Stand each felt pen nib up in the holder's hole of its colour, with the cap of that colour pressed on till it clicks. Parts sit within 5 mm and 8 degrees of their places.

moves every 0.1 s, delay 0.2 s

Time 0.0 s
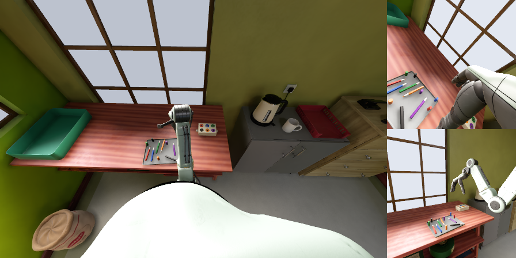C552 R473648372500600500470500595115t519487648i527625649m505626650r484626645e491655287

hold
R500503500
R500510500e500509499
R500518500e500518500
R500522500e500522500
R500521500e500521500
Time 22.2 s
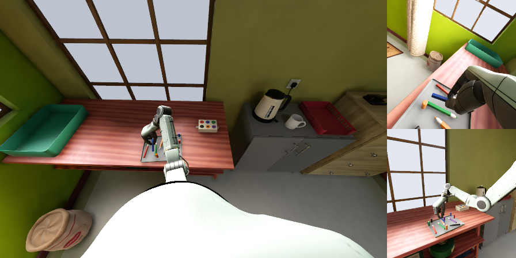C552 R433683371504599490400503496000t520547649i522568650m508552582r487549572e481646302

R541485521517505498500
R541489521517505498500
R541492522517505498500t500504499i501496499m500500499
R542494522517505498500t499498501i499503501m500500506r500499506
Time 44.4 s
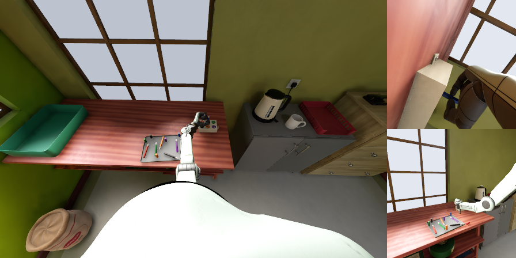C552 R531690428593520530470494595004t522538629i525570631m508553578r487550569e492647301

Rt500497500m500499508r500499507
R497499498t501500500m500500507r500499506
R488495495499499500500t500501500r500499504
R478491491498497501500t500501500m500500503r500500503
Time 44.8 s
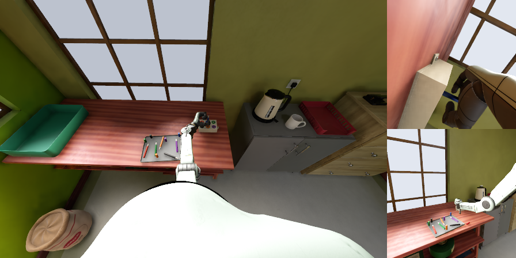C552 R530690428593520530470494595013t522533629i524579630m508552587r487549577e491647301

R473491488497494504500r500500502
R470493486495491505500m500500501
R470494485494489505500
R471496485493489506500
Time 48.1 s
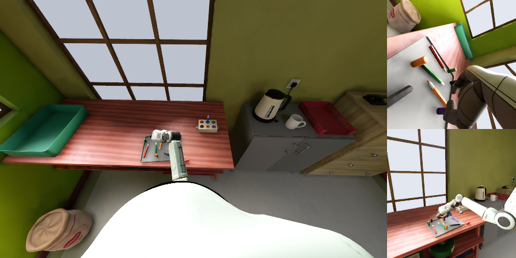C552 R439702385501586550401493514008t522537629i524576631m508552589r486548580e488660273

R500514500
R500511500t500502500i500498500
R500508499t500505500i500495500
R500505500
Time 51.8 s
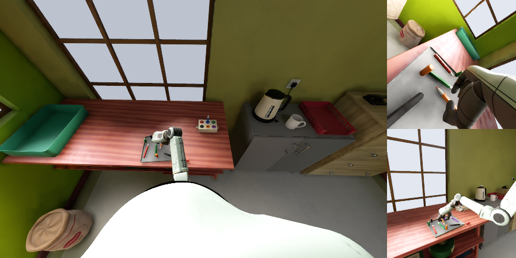C552 R439705378497597526401494511011t522535629i523577631m508553589r486548580e488658280

R500504498497500500500
R501506499
R502506500
R505503500
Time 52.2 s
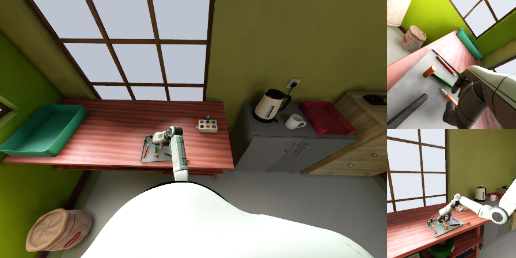C552 R440707378497597522401494512011t522535629i523578631m508553589r486548580e488657282

R506501500
R505502499
R503503499
R500503500
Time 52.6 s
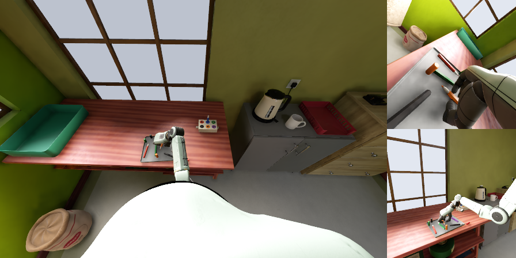C552 R442708378497597523401494512011t522535629i523578631m508553589r486548580e488657281

R498503501
R498503500
R499502500
hold
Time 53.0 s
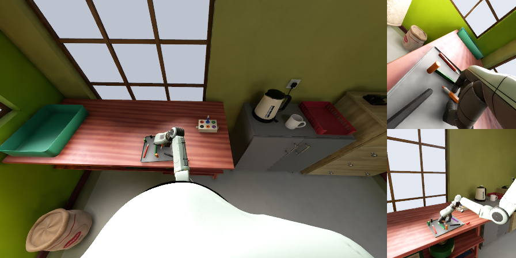C552 R441710378497597523401494512011t522535628i523577630m508553589r486548580e488657281

hold
Rt500502500i500498500
Rt500505500i500495500
hold
Ri500495500
Ri500495500
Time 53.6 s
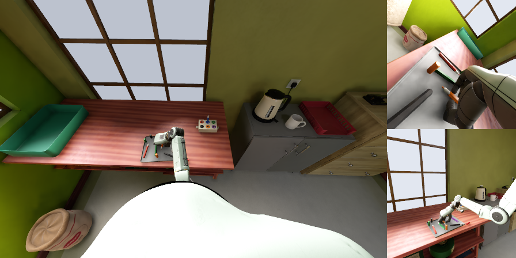C552 R441710378497597523401494512005t522539628i524574630m508553589r486548580e488657282

hold
Rt500501501i500496501
Rt500498500i500500501
Rt500501499i500499499m500500499r500500499
Rt501502498i501498498m500500496r500500496
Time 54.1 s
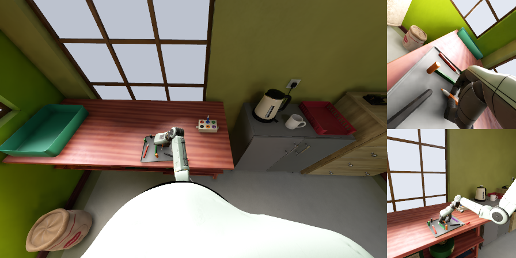C552 R441709378497597523401494512002t522540629i524569631m508553589r486548580e488657282

hold
Rt500503499i500497499m500500496r500500496
R499501500t500503500i500497500m500500496r500500497
R498501500m500500496r500500497
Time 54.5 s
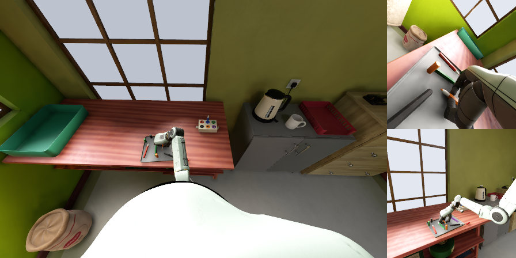C552 R441710378497597523401494512001t522541627i525569629m508553585r486548576e488657281

Rm500500496r500501497
Rm500500496r500501497
hold
Rm500501498r500501498
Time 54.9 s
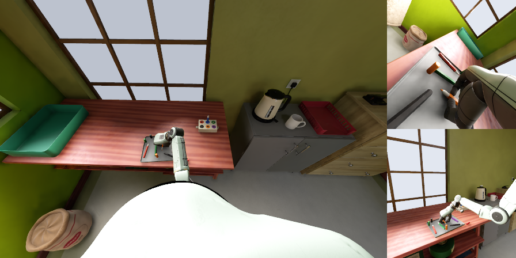C552 R441710378497597522401494512001t522540628i525568630m508553580r486549572e488657282

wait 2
R499499500
R499496500
R499494500t501504499i501497499r500501499
R500492500r500501500
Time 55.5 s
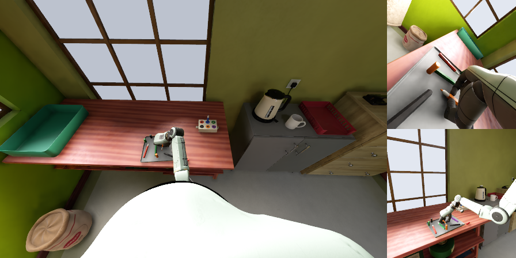C552 R441709378497597522401494512001t522541628i525568630m508554578r486550570e488657281

R500490500t500502499i500498499m500499501r500500501
R500490500m500499502r500499502
R500493500m500499503r500499502
R500496500r500499502
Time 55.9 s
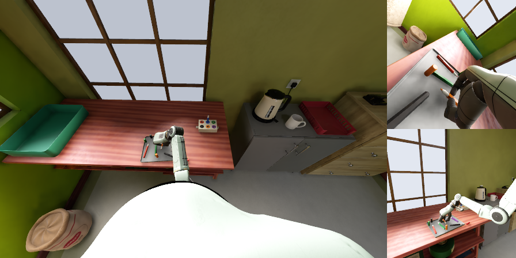C552 R441706378497597523401494512000t522542628i525568631m508553579r486551570e488657282

hold
hold
hold
R500494500
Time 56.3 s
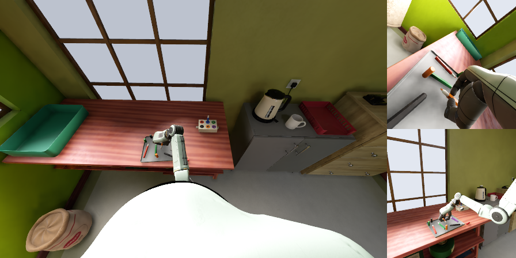C552 R441704378497597523401494512000t522541628i524568631m508552581r486549572e488657282

R500488500
R500483501499504502500
R501480501498508504500
R504478501498512506500
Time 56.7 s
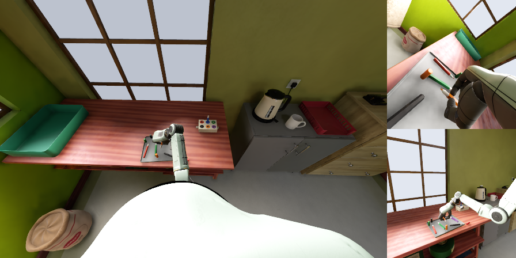C552 R441699378496597522401493514000t522541628i524568631m508552581r486549572e488657282

R507477503498515508500
R511478505497517509500
R514480506497517509500
R516482507498516509500i500497499m500500501
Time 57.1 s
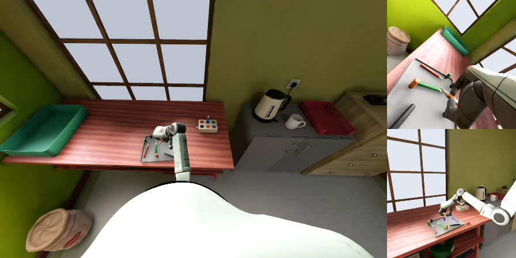C552 R444689379490597520408483536000t522541628i524568631m508552581r486549572e490659278

R517484507499516509500
R518485508499516509500t501503499i501496498m500501499r500501499
R518486508499516509500m500501498r500501498
R520487508499516509500
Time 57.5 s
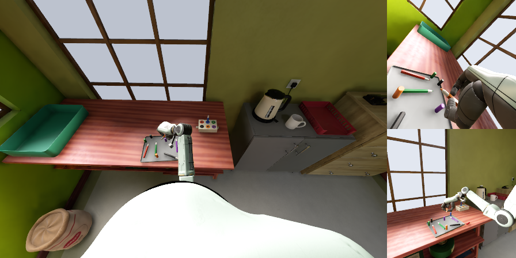C552 R451682382481596521423472558000t522541628i524568631m508553581r486550572e493660274

R520488508499516509500t500503499
R521489509500516509500i500497499r500500501
R521490509500516509500m500500501
R521491508500516510500
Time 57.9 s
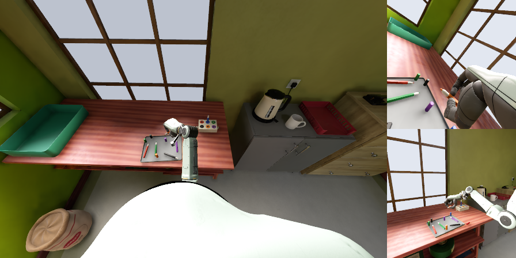C552 R461675387472592527448462576000t522541628i524568631m508553580r486550571e495661270

R521491508501516510500i501497498
R521491509502515510500
R521493509501515510500
R522493508501516510500i500496498
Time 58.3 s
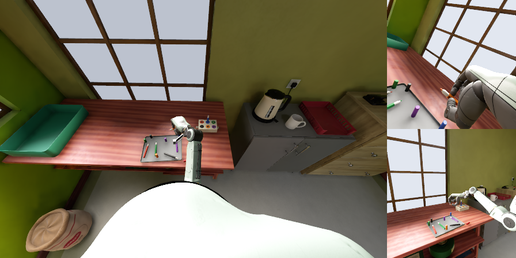C552 R469672390466588534470456585000t522541628i525568631m508553581r486550571e496662265

R522493508502516510500m500500499r500500499
R522494509502515510500t500504499m500500498
R521495509502515510500i501496498r500500498
R521495509502515510500
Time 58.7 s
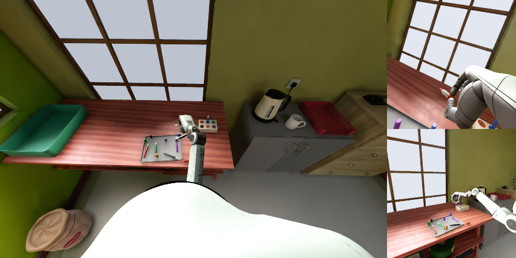C552 R478668395461581544499451587000t522541628i524568631m508553580r486550571e496663262

R522496509503515511500m500500499
R522497508503515511500
R522497508503515511500
R522497509503515511500
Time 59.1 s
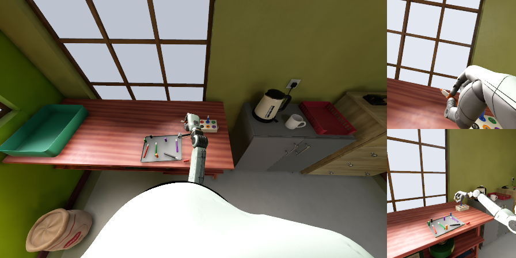C552 R488666399459572556527451583000t522542629i525568631m508553578r486550569e496663259

R521498509503515511500
R521499509504515511500
R521500509504515511500
R521501509504514511500
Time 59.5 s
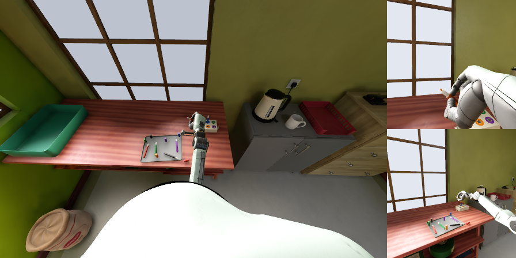C552 R499665404462560570556454569000t522542629i525568631m508553578r486550569e496664258

R521500509504513511500
R520501509503513510500
R519502509503513510500
R518504508504513510500
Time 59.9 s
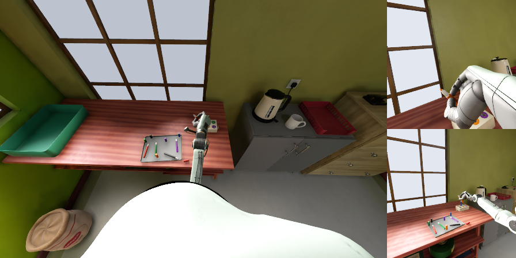C552 R507664408467551579573461556000t522542629i525568631m508553578r486550569e496663260

R518504508504512511500
R518504508504512511500
R519506508504512511500
R518508508504512511500
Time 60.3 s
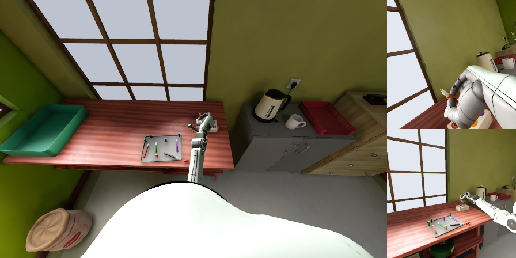C552 R516666412474541587587471539000t522542629i525568631m508553578r486550569e497663263

R517510508504512512500t501503499
R516512508504512512500
R515517506505512513500t500502499m500500501
R512519506505512513500i500497498m500500502r500500502
